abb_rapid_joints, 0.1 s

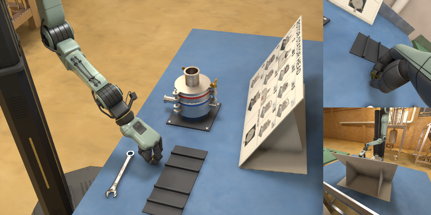R joints 71 -7 86 14 -45 -24, 269 -391 19, 0 0 -100, 58 -81 0, 9, tips 20 39 149, 30 67 150, 8 68 150, -13 50 72. Torso joints 840. Base. Camera 56 -1491 1110, 19 76 -62, 95 -31 -9
MoveAbsJ [71.4,-6.7,86.4,14.3,-44.8,-23.8], vmax, fine, tool0;
g_MoveTo 9.0;
Set_thumb [19.7,39.0,149.1];
Set_index [30.2,66.5,150.3];
Set_middle [7.5,67.7,150.3];
Set_ring [-13.2,49.6,71.5];
Set_torso [840.0];
Set_base [0.0,0.0,0.0];

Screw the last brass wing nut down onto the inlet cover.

MoveAbsJ [71.4,-7.2,88.5,13.9,-46.3,-23.3], vmax, fine, tool0;
g_MoveTo 0.0;
Set_thumb [20.6,53.8,144.5];
Set_index [29.1,61.2,148.1];
Set_middle [7.2,60.1,147.2];
Set_ring [-13.2,50.0,69.4];
Set_base [0.1,0.0,0.0];
